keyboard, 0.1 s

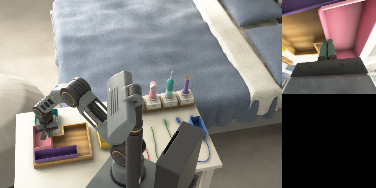R -424 1457 1192, 5 100 1, -98 5 -21, 2. Base. Camera 2334, 2 70 72, 100 -3 0

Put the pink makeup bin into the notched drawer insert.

> f2 x2
